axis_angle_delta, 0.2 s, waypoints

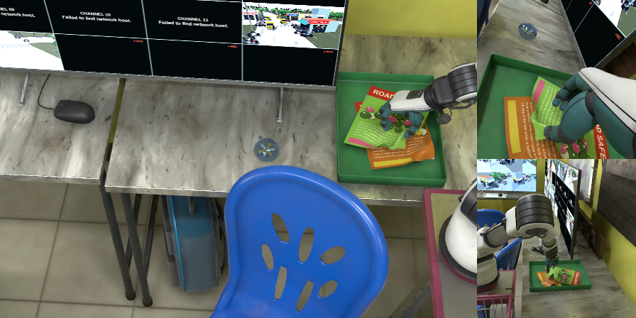R 409 -449 71, 1 5 -100, 89 -45 -1, 37, tips 16 25 124, 21 76 126, 4 77 126, -9 33 67. Camera 727 697 1490, 4 -59 -81, -100 -6 0

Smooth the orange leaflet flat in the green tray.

position: 1.1 -0.1 -0.4; rotation: -0.83 0.05 0.56 1.0; gripper: 3.7; thumb: 0.0 0.0 0.0; index: 0.0 0.0 0.0; middle: 0.0 0.0 0.0
